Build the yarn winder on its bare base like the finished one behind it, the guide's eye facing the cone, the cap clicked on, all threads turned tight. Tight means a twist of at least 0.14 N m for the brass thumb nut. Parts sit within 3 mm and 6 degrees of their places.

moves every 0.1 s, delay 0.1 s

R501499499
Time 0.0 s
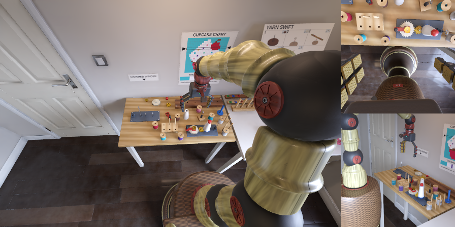C556 R535657364500600499599500511132e542533274

B502504500
B509514500
B517528500
R496499501 B525540500
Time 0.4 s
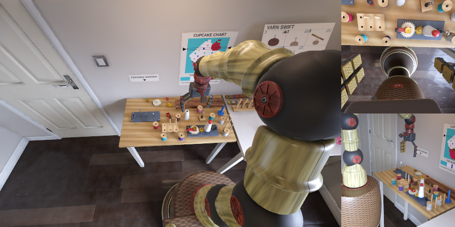C556 R533657365499600500599501511132e539534276

B529549500
B531552500
B530549500
B526541500
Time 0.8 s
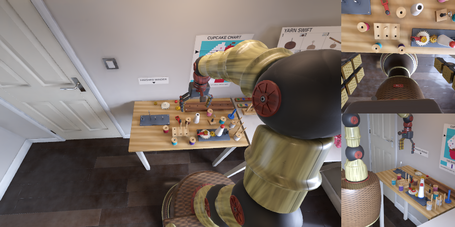C556 R535657364501600499599500511132e544533274

B518529500
B509515500
hold
hold
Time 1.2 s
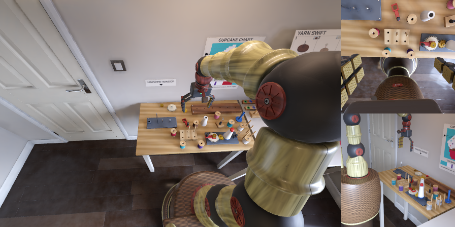C556 R537656363500600499599500511132e545533273

hold
hold
hold
hold
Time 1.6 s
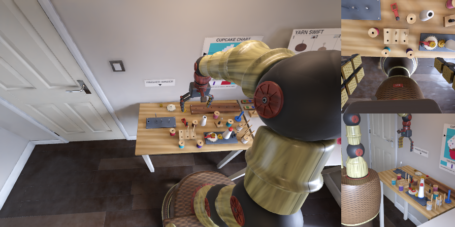C556 R534657364500600499599500511132e542534275

hold
hold
hold
hold
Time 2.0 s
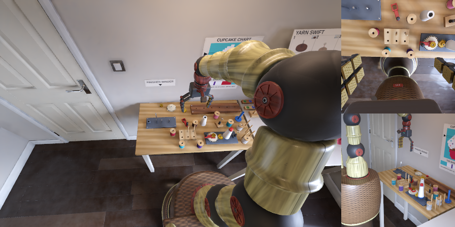C556 R535657364500600499599500511132e542533274

R508504502500499500460
R517511505500499500460
R529520509500498500460
R538526512500497500500
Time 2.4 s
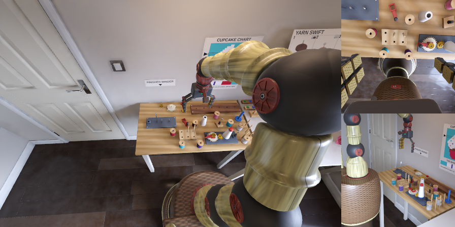C556 R540661366500600499599500513132e544535279

R544530514501496500500
R546532515501496499460
R546532514501496499460
R546533514501496499460
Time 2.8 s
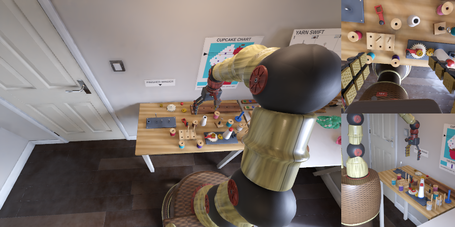C556 R557674372500600498598501518107e549540290

R546533515501496499460
R546534515501496499460
R545534514501496499460
R545534514501496499460
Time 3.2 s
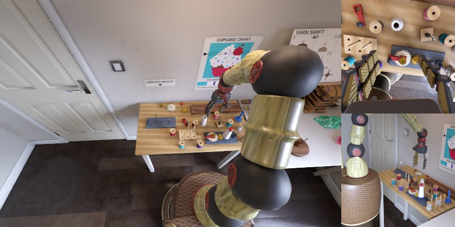C556 R575688378499600499597501524070e558548303

R544534514501496499460
R543535515501497499500
R539534513501497499500
R533532511501497499500
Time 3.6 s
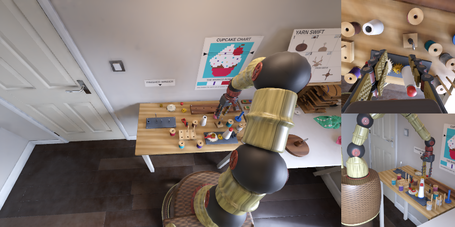C556 R592703383499600499596501528033e568559314

R522524507
R512517503
R504507501502499499500
hold
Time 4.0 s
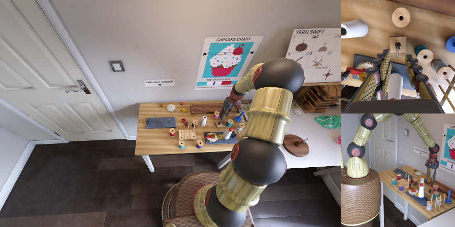C556 R598711385499600499595501530030e572565318

hold
hold
hold
hold
hold
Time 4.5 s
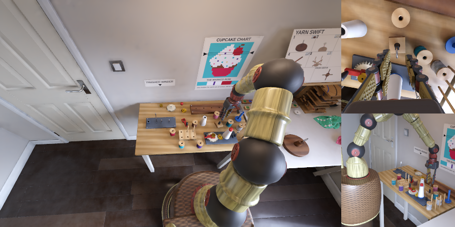C556 R599711385500600500595500531030e572565318

R498497498
hold
hold
hold
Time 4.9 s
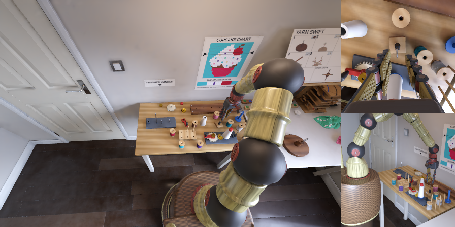C556 R598711385500600500595500531030e572564318

R499506500
R498514500
R497526500
R498532501500500499500
R498537499
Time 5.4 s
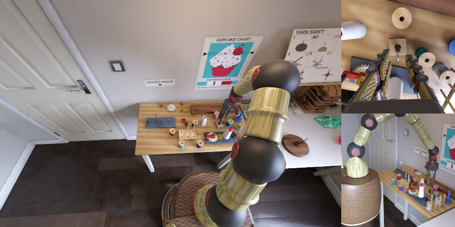C556 R598720386500600500595500530030e573570323

R498535499500500500470
R499526499
R499516498
R499506498
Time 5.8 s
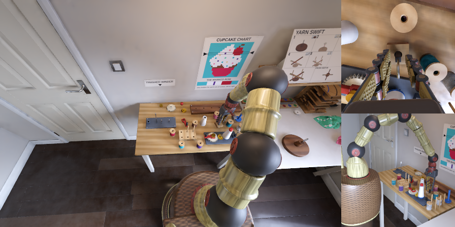C556 R598731386500600499595500530028e575578327

R499501498
hold
hold
hold
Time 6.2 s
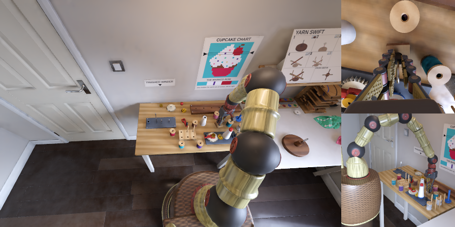C556 R598733386500600500595500530011e575579328

hold
R499489499
R498478499
R492463500
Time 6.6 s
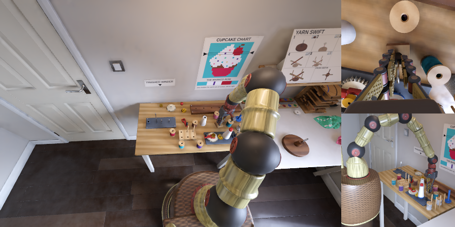C556 R598731386500600500595500530011e574576326

R484456498500501500500
R472454500500502500500
R461458500499502500500
R454463501499502500500
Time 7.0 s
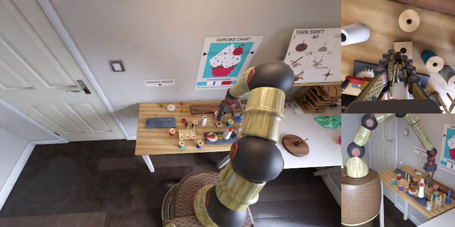C556 R590715386500600501596500529011e566564319

R450467501499503500500
R448472500500503501500
R446475500500503501500
R445477499500503501500
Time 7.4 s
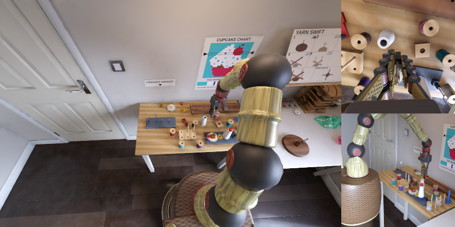C556 R571702387501600500597499525011e555557314

R444479500500503501500
R443481501500503501500
R443483501499503501500
R443484500499503501500
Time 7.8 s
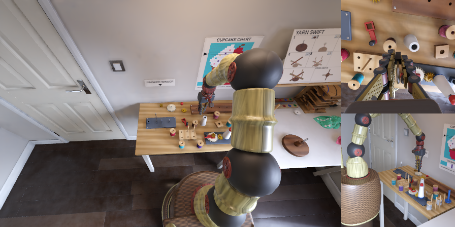C556 R549695387501600500598499521011e545553310

R443486500500503501500
R443488500500503501500
R443489500500503501500
R442491501500503501500
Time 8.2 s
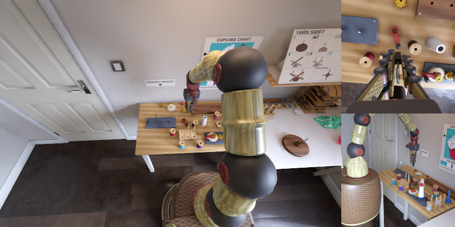C556 R526690388501600500599499517011e535552309

R442492501500503501500
R443494501500503501500
R443495501500503502500
R443498500500503502500
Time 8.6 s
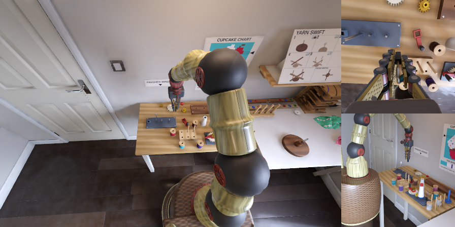C556 R503687389501600500599499513011e525553309

R443500500500503501500
R443502501501503501500
R444506500500503501500
R446511500500503501500
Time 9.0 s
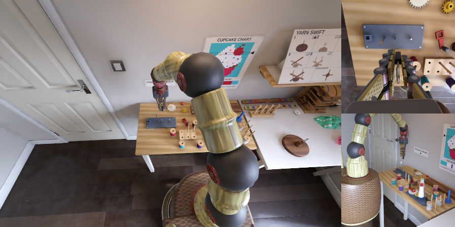C556 R480688390501600500600499508011e514558312

R448517500500503501500
R456524500
R466531500501502501500
R481541499
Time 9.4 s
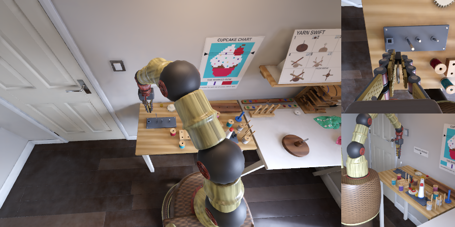C556 R461696390501600499600499505011e504567316

R492549499
R500551499
R502546500
R502535500
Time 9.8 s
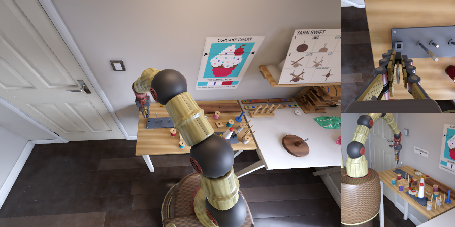C556 R456715390501600500600499504011e499579322

R502523499
R502510499
hold
hold
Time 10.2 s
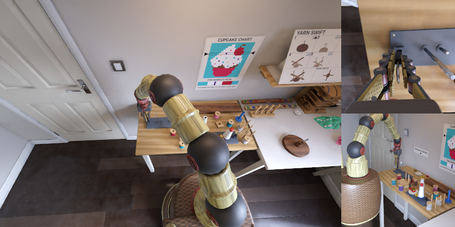C556 R457724390501600500600499504011e498582324

hold
hold
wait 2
R502498499
hold
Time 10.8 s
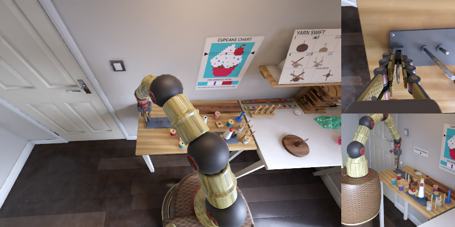C556 R457724390501600500600499504011e498582324

R502498499
hold
hold
R501499499
R502500500
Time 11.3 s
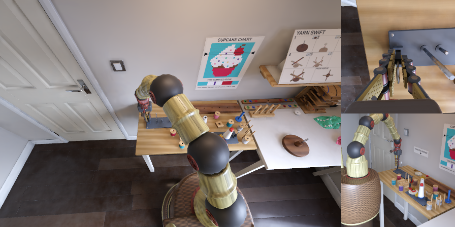C556 R457724390501600500600499504011e498582324

R502502500
R501503500
R501504499
R501503499500500501500
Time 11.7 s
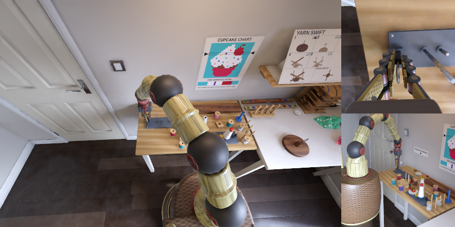C556 R457726390501600500600499504011e497584325

R501503499
R501503499
R501504498
R501504499
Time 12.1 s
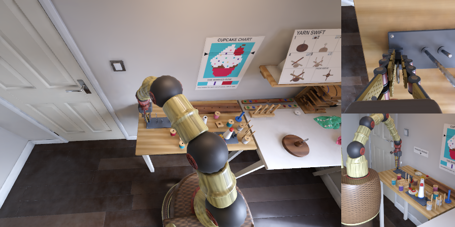C556 R457728390500600500600500504011e497585326

R501503499
R501503499
R501503499
R501502499
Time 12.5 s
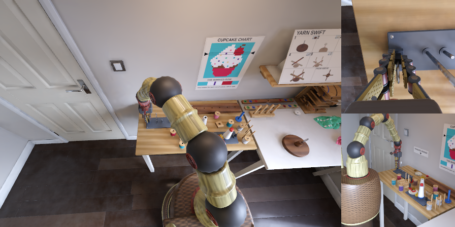C556 R457730390500600500600500504011e497586326

R501500499500500500513
hold
hold
hold
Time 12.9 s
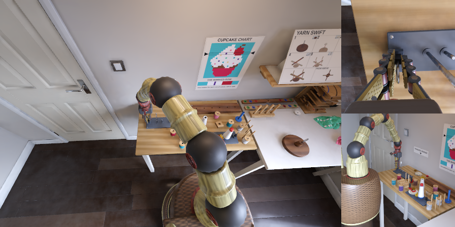C556 R457731390500600500600500504015e497587326

hold
hold
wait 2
R501489499
R501478499
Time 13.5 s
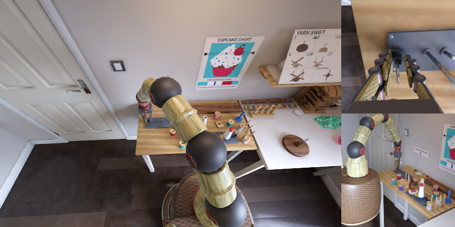C556 R457731390500600500600500504024e497586326

R501463500
R502453499500500500512
R503447500
R507447501
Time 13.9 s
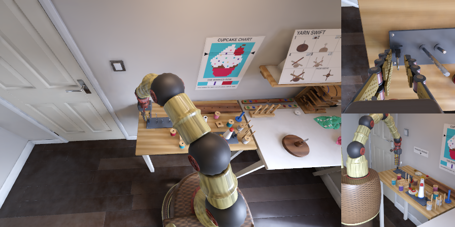C556 R457716390500600500600500504024e500576321

R519454506499499500500
R531462513499498500500
R544476518500497499500
R551489520500497499500
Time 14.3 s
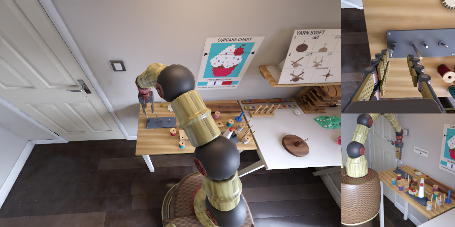C556 R468699395500600500600500507036e508567319

R553500521500497500500
R553506521500497500500
R552511521500496499500
R551514520500496499500
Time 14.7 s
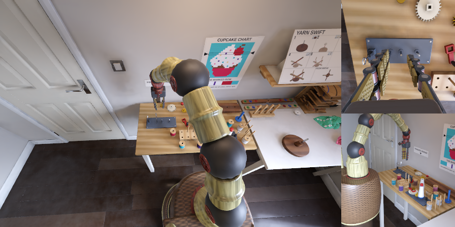C556 R486700402499600500599501510036e518568324

R550518520500497499500
R550519520501497500500
R549522519501497500500
R548523519501497500500
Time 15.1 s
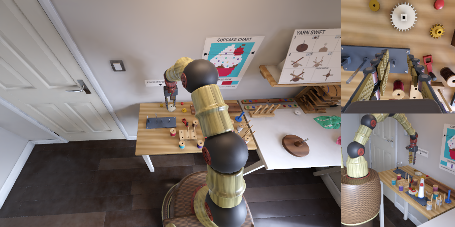C556 R506708410499600499599501515036e527574331

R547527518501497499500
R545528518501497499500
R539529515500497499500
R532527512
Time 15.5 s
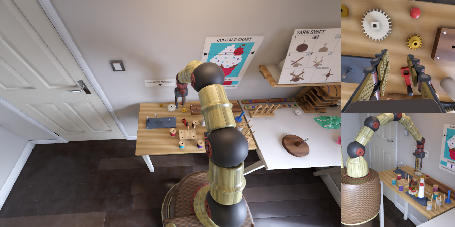C556 R523720418500600499598501519036e534584338

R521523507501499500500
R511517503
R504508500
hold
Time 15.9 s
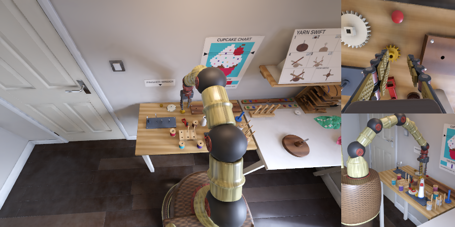C556 R531729421499600499598501521036e537590342

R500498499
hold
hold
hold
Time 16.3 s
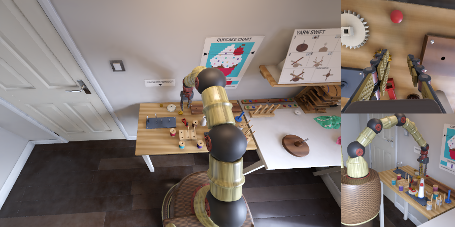C556 R531729421500600500598500521036e537590342

R494494495500498500500
R487490491500496500500
R480489488500494500500
R479493487500494500500
R484502489500495500500
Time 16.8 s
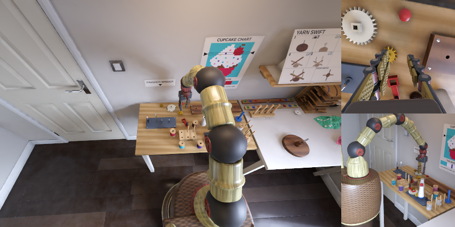C556 R525726418500600500596500526036e533586339

R492508494
R499509497
hold
R501498499
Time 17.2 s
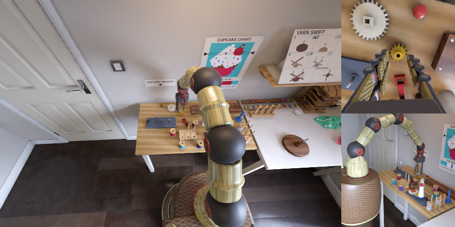C556 R522729416500600500596500529036e532587340

hold
hold
hold
R501507499
